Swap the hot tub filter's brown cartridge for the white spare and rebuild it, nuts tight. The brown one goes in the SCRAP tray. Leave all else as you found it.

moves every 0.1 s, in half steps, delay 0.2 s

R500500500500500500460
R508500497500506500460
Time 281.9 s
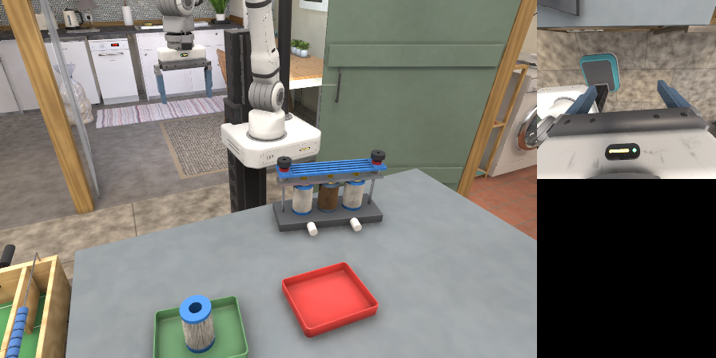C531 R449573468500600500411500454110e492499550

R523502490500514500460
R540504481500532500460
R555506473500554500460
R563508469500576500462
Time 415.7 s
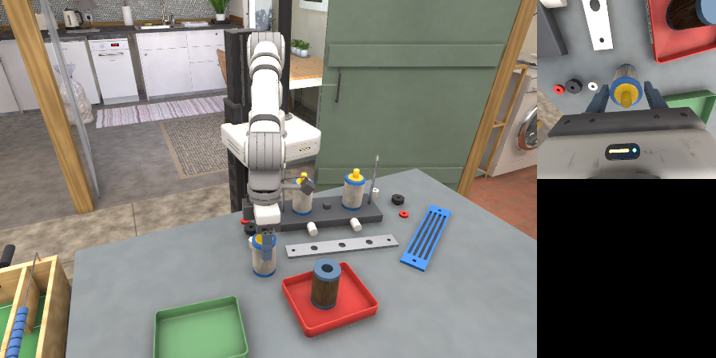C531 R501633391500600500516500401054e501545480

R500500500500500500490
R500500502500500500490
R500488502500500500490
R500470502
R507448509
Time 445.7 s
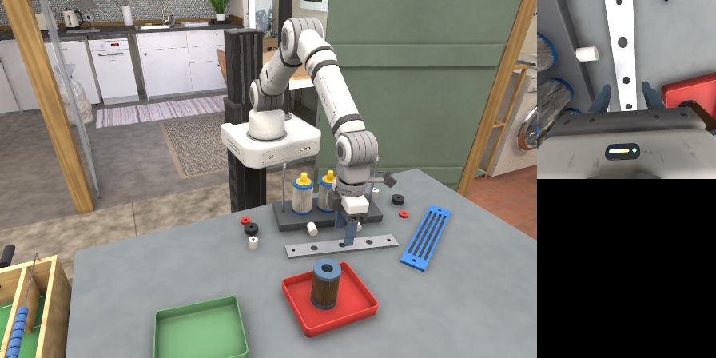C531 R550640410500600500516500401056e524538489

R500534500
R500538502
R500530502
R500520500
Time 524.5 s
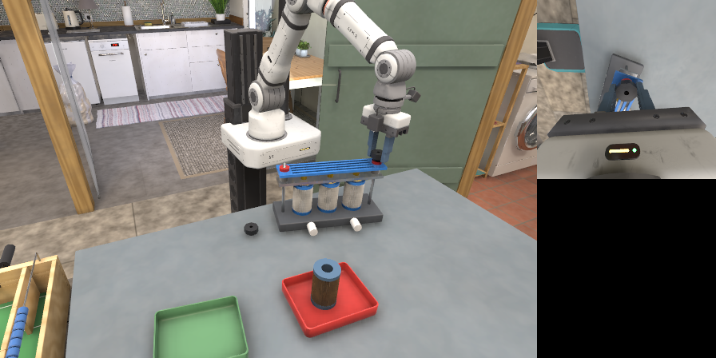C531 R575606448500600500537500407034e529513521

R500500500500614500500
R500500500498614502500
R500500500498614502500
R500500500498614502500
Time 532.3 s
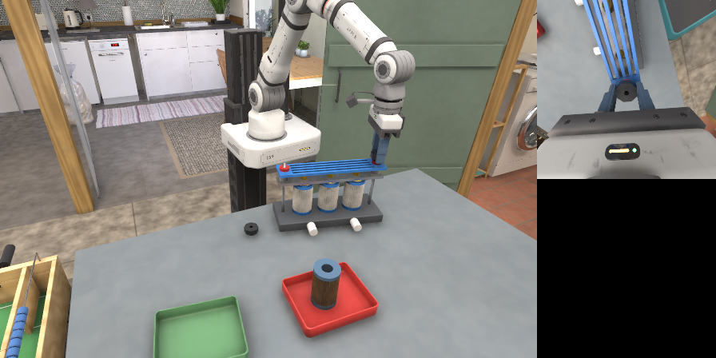C531 R575607448501600500519500598034e529513521

R502498500500564500500
R502498500500524500500
hold
hold
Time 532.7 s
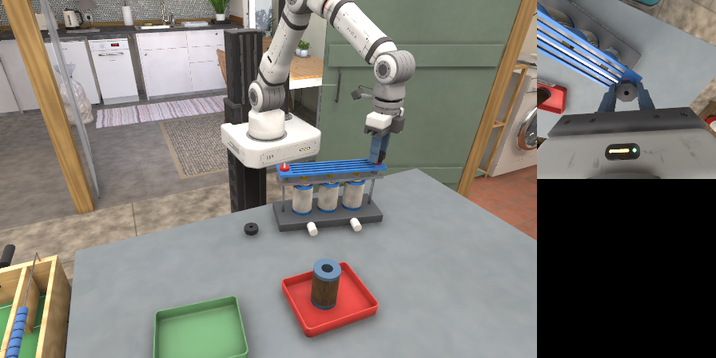C531 R575607448500600500570500571034e529513521

hold
R502498500500500500518
hold
hold
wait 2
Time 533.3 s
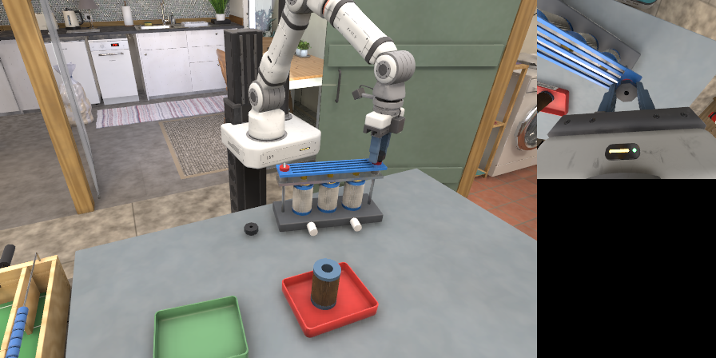C531 R575606448501600500571500570039e529513521

hold
R500498500
R498482500
R496464500500498500500
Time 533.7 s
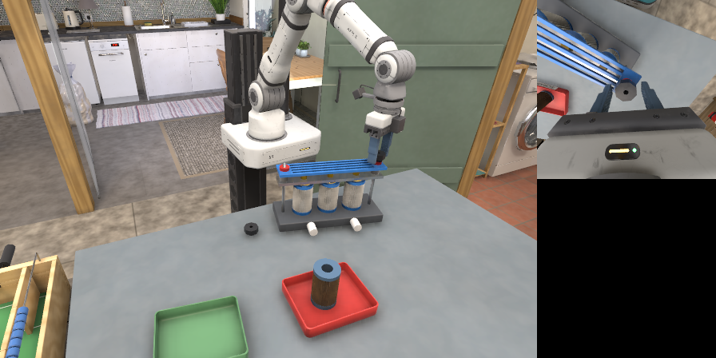C531 R576606448500600500571500571052e529513521

R484452497500492500500
R467452491500482500500
R437464483500466500500
R414476477500450500500
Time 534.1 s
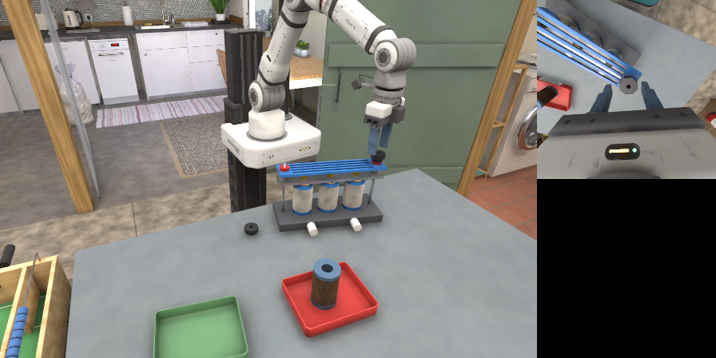C531 R572597447501600500566500575052e526511523

R402488474500436500500
R398498473502424502500
R398502471502414502500
R396504469500408500500
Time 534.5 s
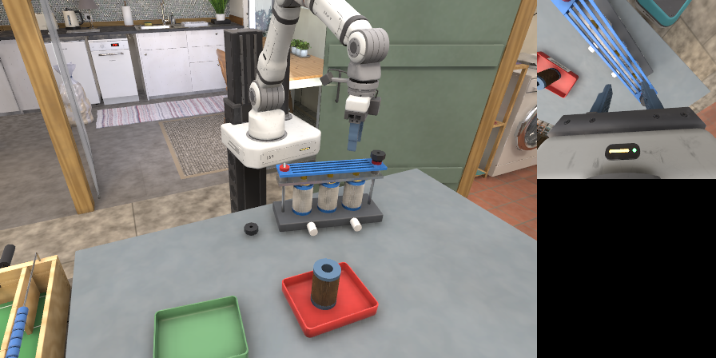C531 R552594441500600500525500597052e518508524

R396504471500402500500
R396504473500398500500
R398506471500396502500
R398508471500396502500
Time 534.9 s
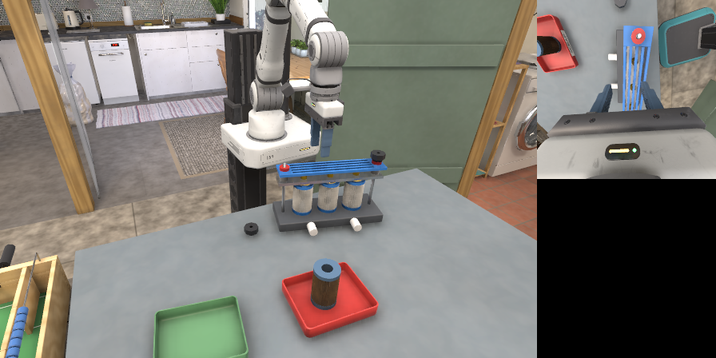C531 R529595434501600500455500589052e510508521

R398514471500398500500
R400524471500400500500
R408542474500406502500
R420558477500414502500
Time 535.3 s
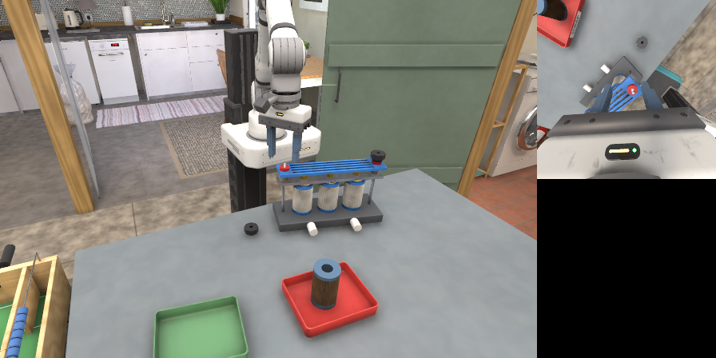C531 R507599428501600500406501533052e503511516

R437576483500424500500
R457590488500432500500
R478600494500446502500
R494600497500462502500
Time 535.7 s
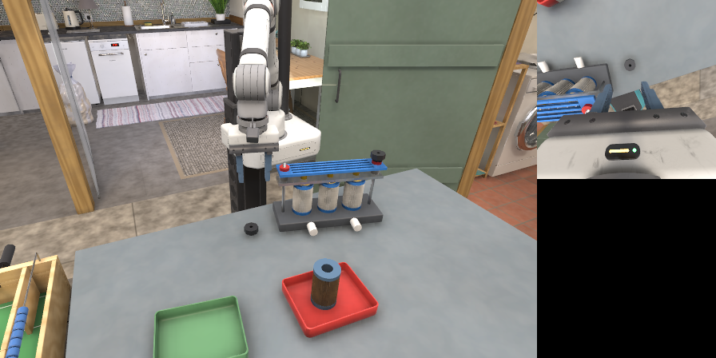C531 R493615424501600500403501475052e497516508

R500584500500480500500
R500564500
R500540502
R500522500
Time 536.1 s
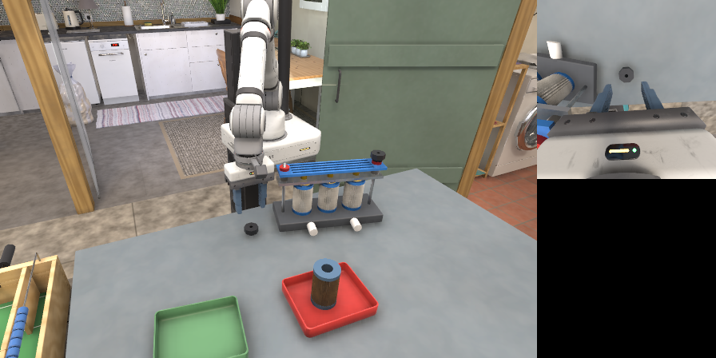C531 R492633424500600501409500458052e496522500

R500510500
R500504500
R502502500
hold
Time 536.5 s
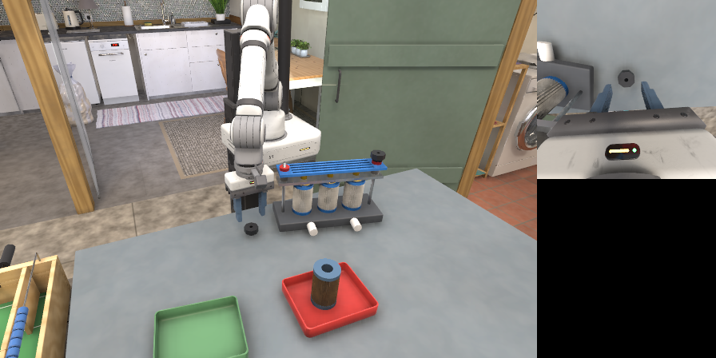C531 R492636424500600500409500458052e496523499

R500500500
hold
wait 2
R500514500
R500532500
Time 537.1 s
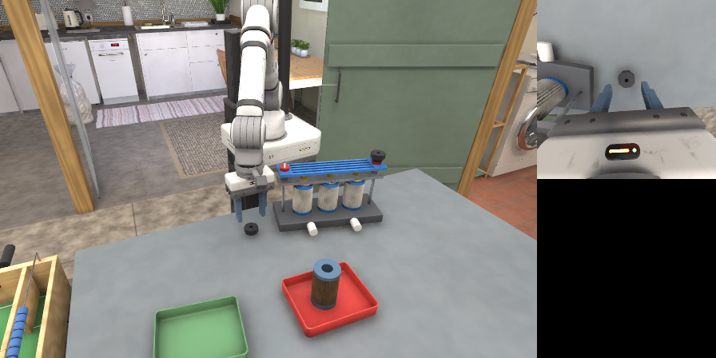C531 R492637424500600500409500458052e496523499

R500544500
R500546500500502500500
R500536500
R500524500500500500460
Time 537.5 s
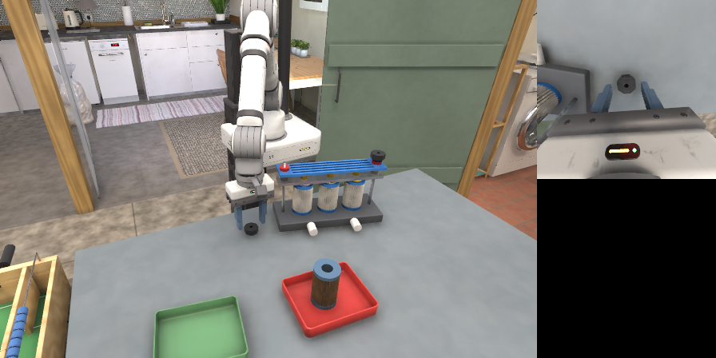C531 R492645423500600500409500459052e496527495

R500510500500500500460
R500504500498500500460
hold
R500498500500500500460
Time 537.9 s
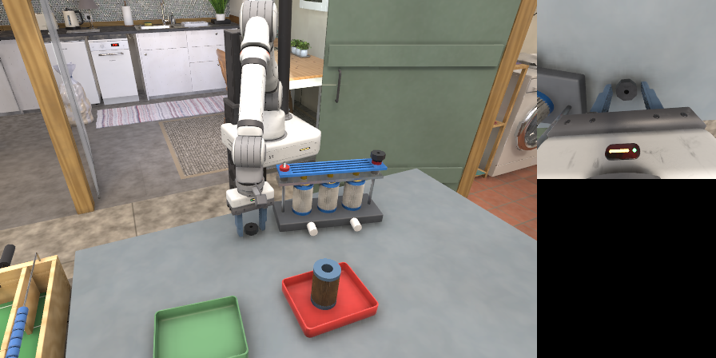C531 R492648423500600500409500459042e496528494

R500498500500500500465
R500496500
R500480500
R500458500
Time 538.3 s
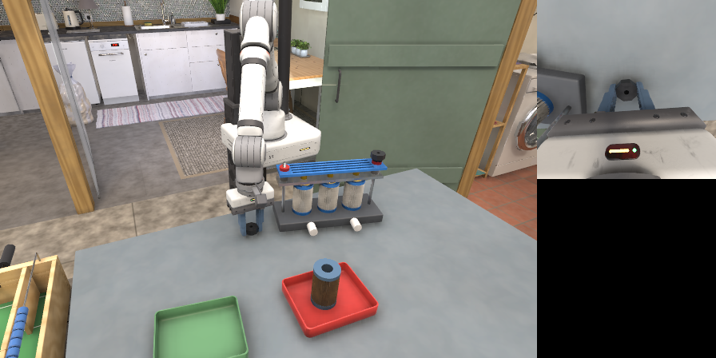C531 R492648423500600500409500459034e496528494

R500430502
R502410504502496500500
R507402507502480500500
R515406509500458500500
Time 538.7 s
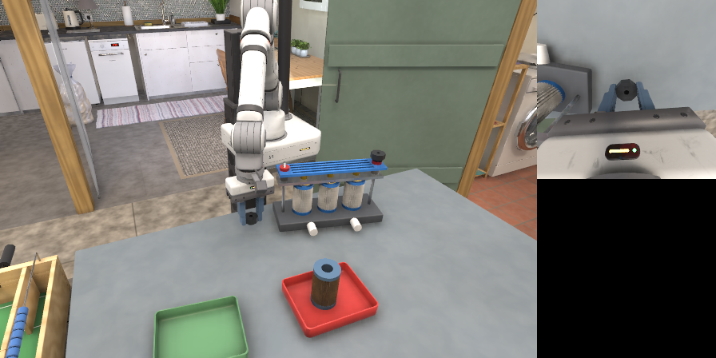C531 R492634424500600500409500458034e497522500

R519418512500428500500
R521430514502404500500
R521444514502394500500
R521452514500392500500
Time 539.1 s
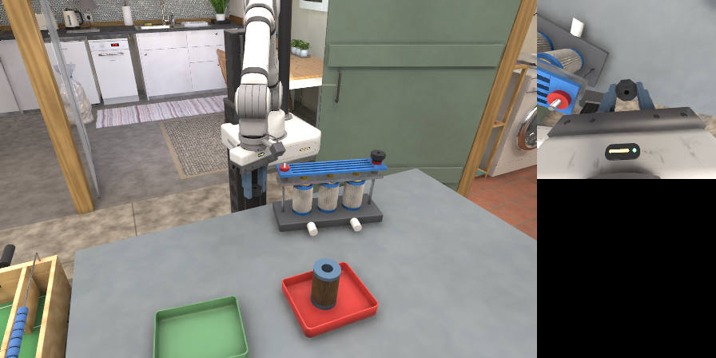C531 R496616426500600500441500419034e499515509

R521456516500392500500
R523456516500392500500
R525458516502392500500
R527460516502390500500
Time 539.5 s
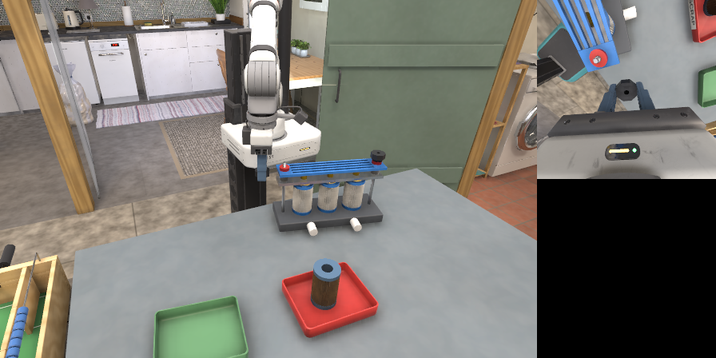C531 R501606429500600500518500402034e501511516

R529458518500390498500
R530458521500394498500
R534458523500406500500
R534462523500420500500
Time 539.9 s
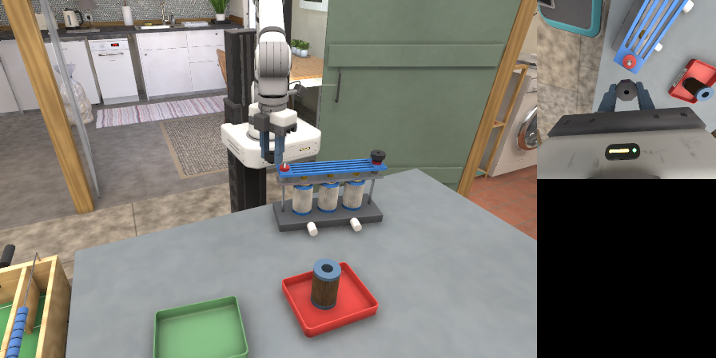C531 R507597433500600500584500446034e503508522

R529472518502446500500
R519488514502470500500
R510504505500486500500
R504512502
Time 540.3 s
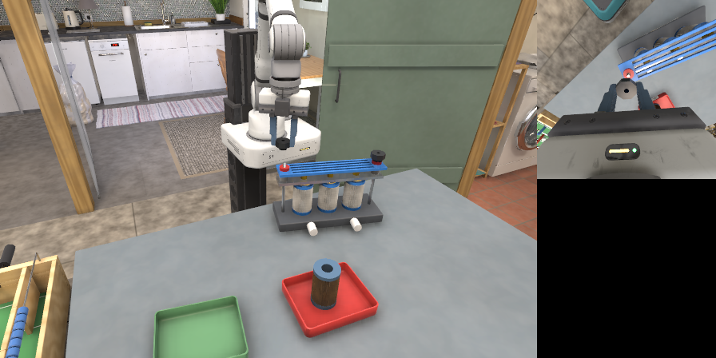C531 R513591437500600500599500486034e505506526

R500510500
R500506500
hold
hold
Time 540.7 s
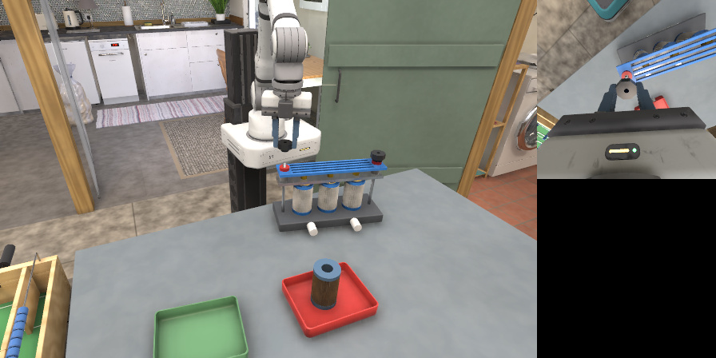C531 R514593438500600500599500488034e505506526

R500500500
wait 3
R500516500502500498500
R502532500504500498500
R502538500506500499500
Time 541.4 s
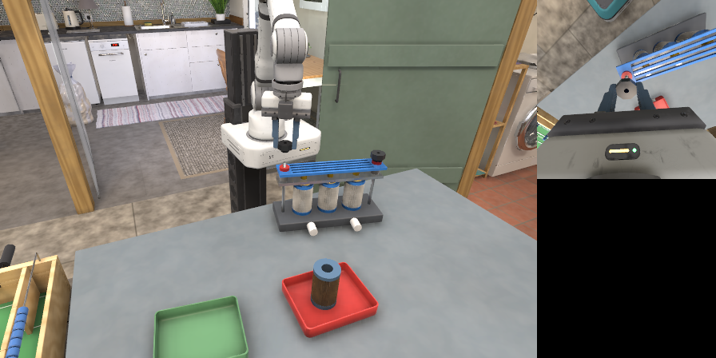C531 R514594438500600500599500488034e505506525

R502532500
R500524500502500500500
R500518502
hold
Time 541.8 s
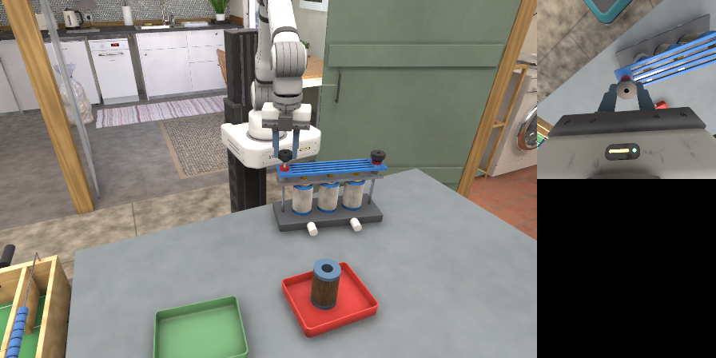C531 R514601438501600503599500488034e505508522

R500516502
hold
hold
R500500502
R500484502
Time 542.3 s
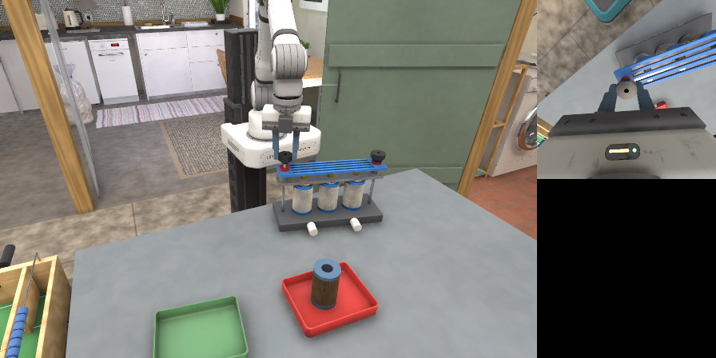C531 R514601438500600503599500488034e505508522

R500470500
R498464500
R498476500
R500486500
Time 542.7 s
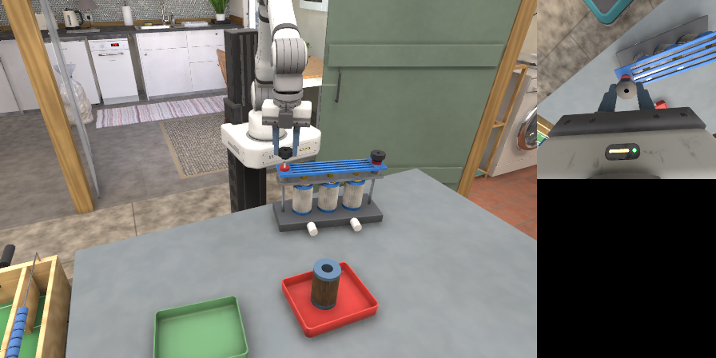C531 R514596438501600504599500488034e505507523

hold
R500496500
R500498500
hold
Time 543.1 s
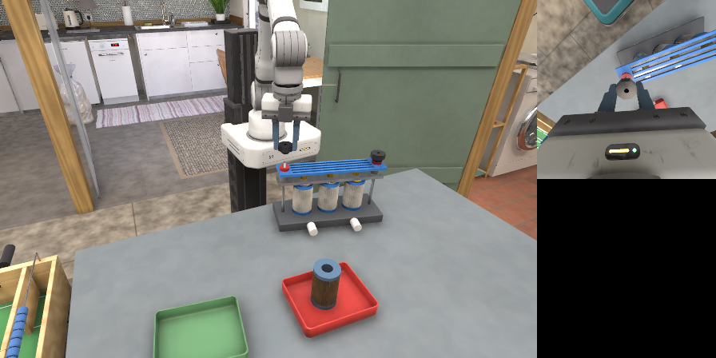C531 R514594438501600504599500488034e505507524

hold
R498514500498500500500
R498528500494500499500
R498530500494500499500
R498526500494500501500
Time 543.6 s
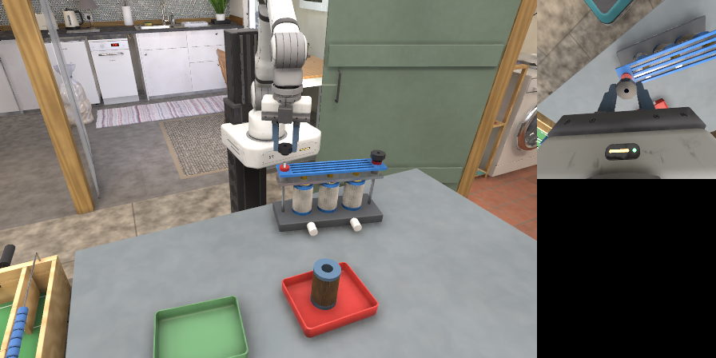C531 R514597438501600502599499488034e505507524

R498522500
R500516500
R500510500
hold
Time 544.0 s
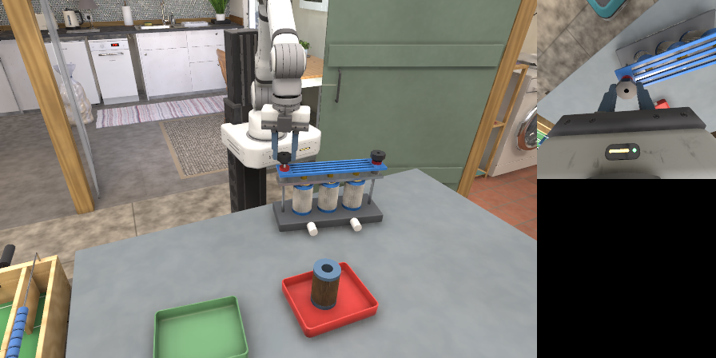C531 R513602437500600499599500488034e505507524

hold
hold
R500506500
R500512500500508500500
R500510500500544500500
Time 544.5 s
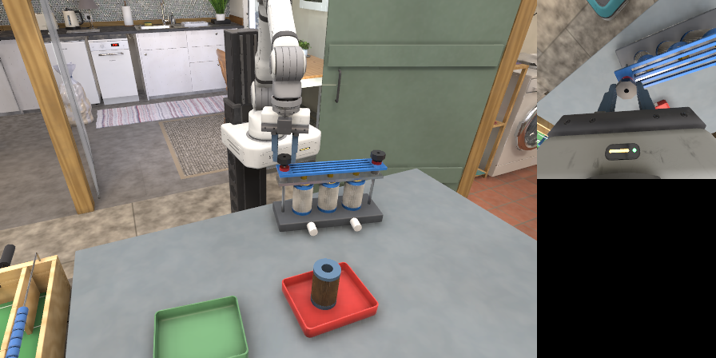C531 R513603437500600499599500488034e505507523

R500504500500584500500
R500504500500602500500
R500504500500606500500
R500504500500608500500
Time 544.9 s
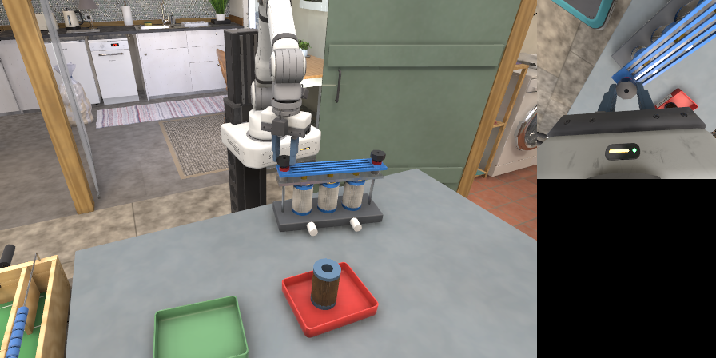C531 R513604438500600499581500441034e505507523

R500504500500608500500
R500504500500606500500
R500504500500606500500
R500504500500608500500
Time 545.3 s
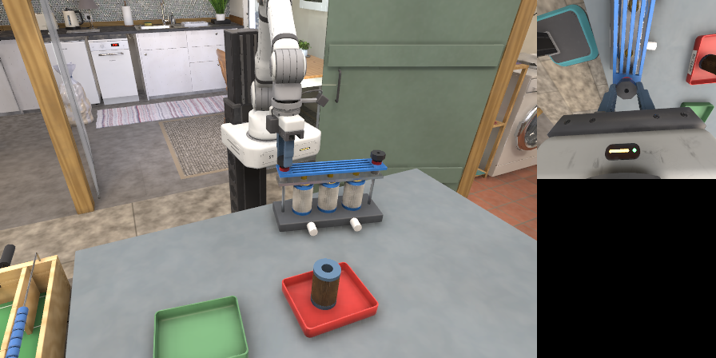C531 R513604438500600500514500401034e505507523

R500504500500608500500
R500504500500608500500
R500504500500608500500
R500504500500608502500
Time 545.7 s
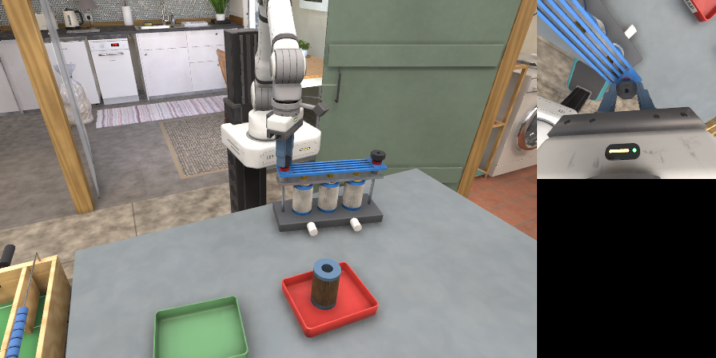C531 R513604437500600500439500421034e505508522

R500504500500606502500
R500504500500606502500
R500504500500608502500
R500504500500608502500
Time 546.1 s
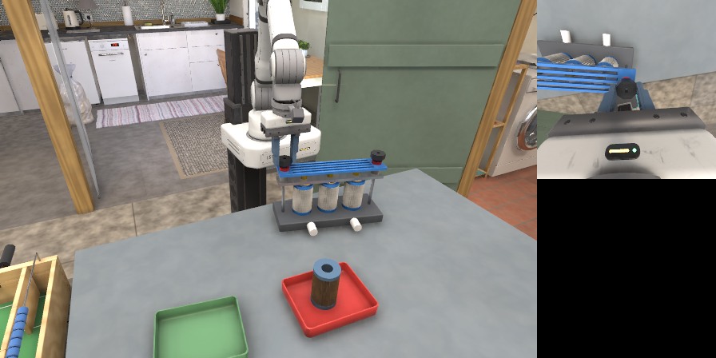C531 R513604437500600500401500488034e505508522

R500504500500608502500
R500504500500608502500
R500504500500606502500
R500504500500606502500
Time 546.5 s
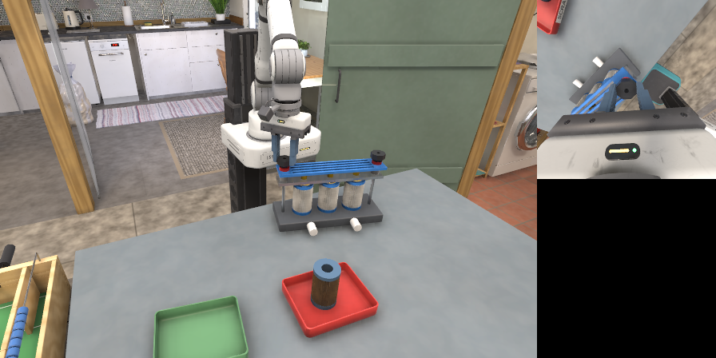C531 R513604437501600500423500563034e505508522

R500504500500608502500
R500504500500608502500
R500504500500608502500
R500504500500608502500
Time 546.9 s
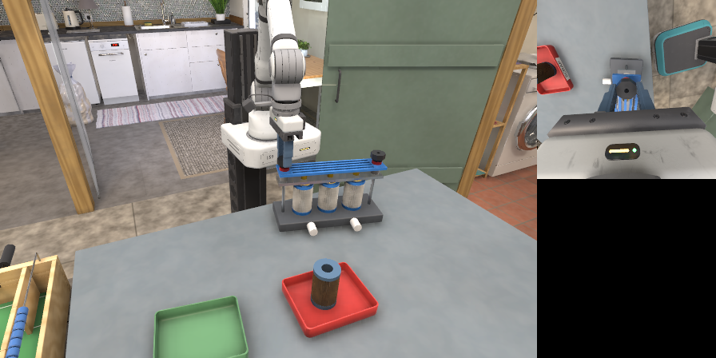C531 R513604437501600500491500600034e505507523

R500504500500606502500
R500504500500606502500
R500504500500600502500
R500504500500564500500
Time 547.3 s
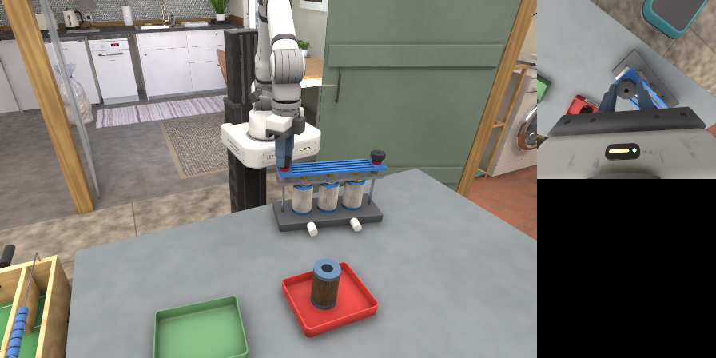C531 R513604438501600500565500576034e505507523

hold
hold
hold
R500504500502502500512
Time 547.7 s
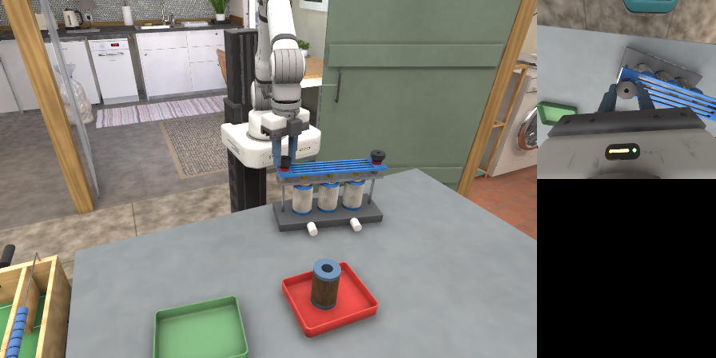C531 R513604438501600499583500555034e505507523

hold
R500504500500500500500
hold
R500498502500474500500
R500498500500430500500
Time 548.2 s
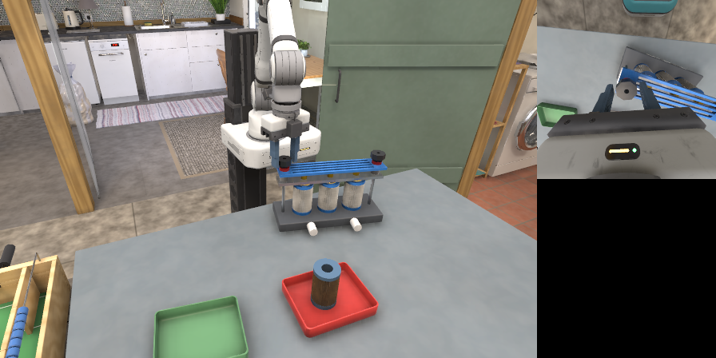C531 R513605438501600500584500555046e505508522

R500500500500398500500
R500500500500388500500
R500500500500386500500
R500500500500386500500
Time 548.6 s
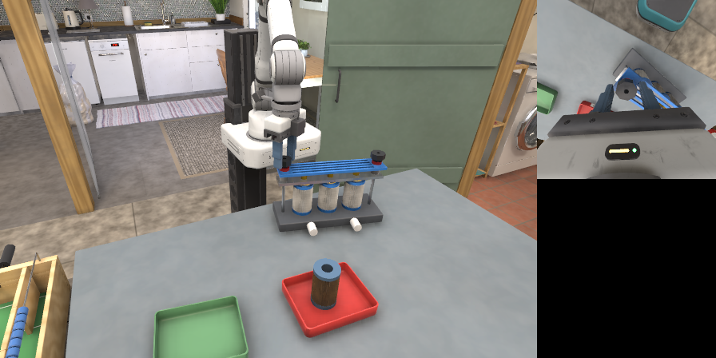C531 R513605438500600500542500591046e505508522

R500500500500386500500
R500498500502386500500
R500498500502386500500
R500500500500386500500
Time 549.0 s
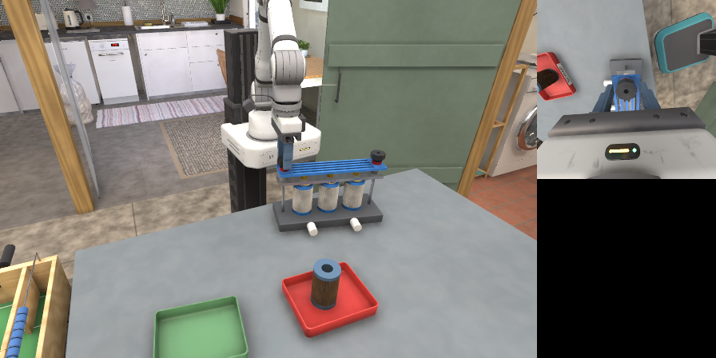C531 R513605438500600500459500591046e505508522

R500500500500386500500
R500500500500386500500
R500500500502386500500
R498500500502386500500
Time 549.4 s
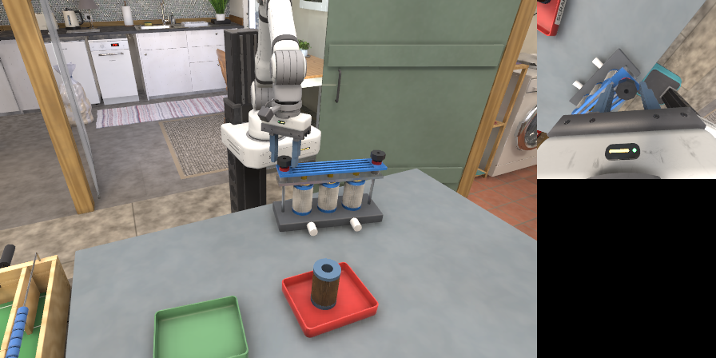C531 R513605438500600500404500528046e505508522

R500500500500386500500
R500500502500386500500
R500500502500386500500
R500500500502386500500
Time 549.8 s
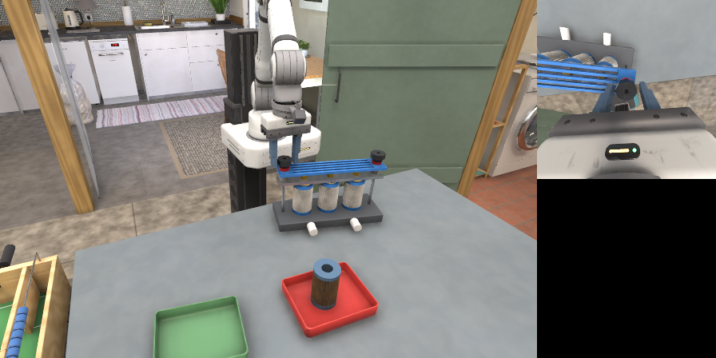C531 R513605438500600500416500446046e505508522

R500500498502388500500
R500500500500388500500
R500500502500386500500
R500498500500386500500
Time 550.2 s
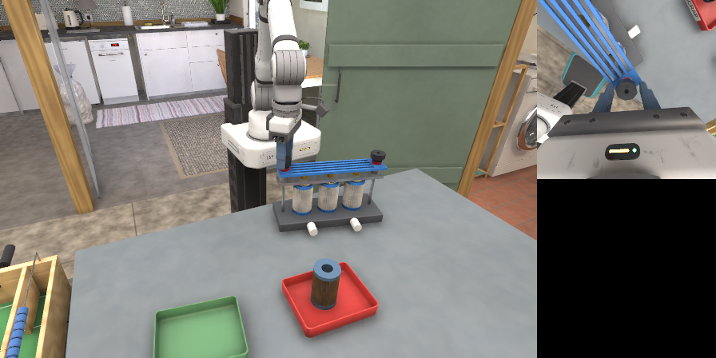C531 R514605437500600500485500401046e505508522

R500498498500412500460
R500500500500456500460
R500500502500488500460
R500500500500500500463
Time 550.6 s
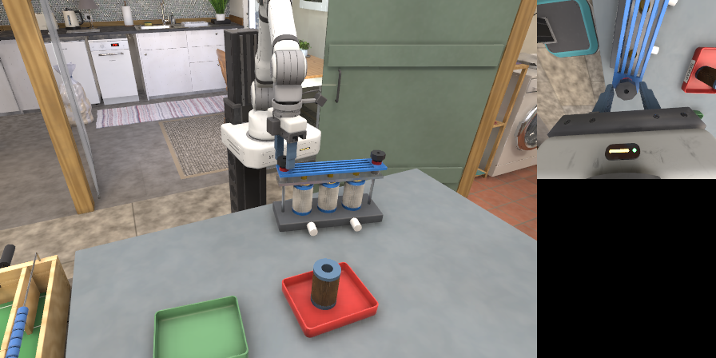C531 R513605437500600500554500416042e505508522

hold
hold
R500500500500526500500
R500500500500572500500
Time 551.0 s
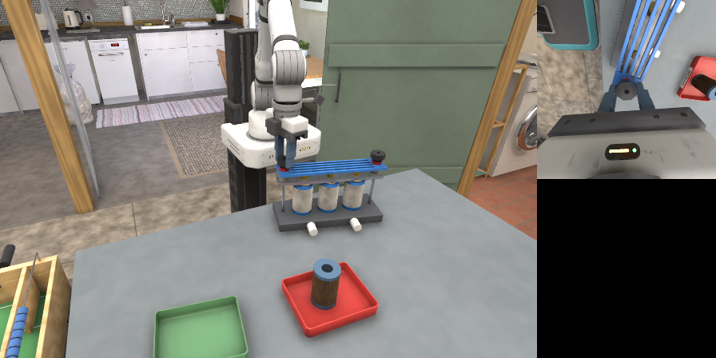C531 R513605438500600500555500416034e505508522

R500500500500604500500
R500500500500612500500
R500500500498614500500
R500500500498614500500
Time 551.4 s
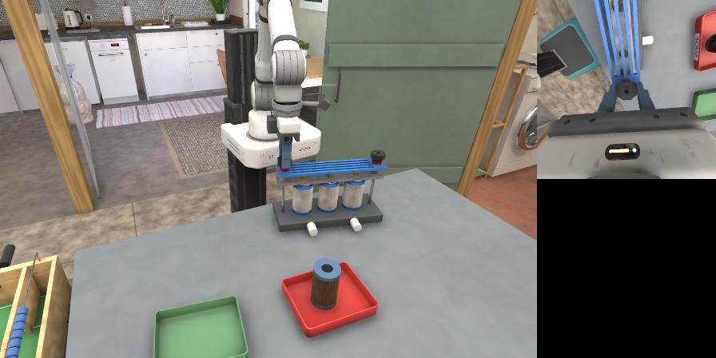C531 R513605438500600500491500400034e505508522

R500500500498614500500
R500500500498614500500
R500500500498614502500
R500500502498614502500
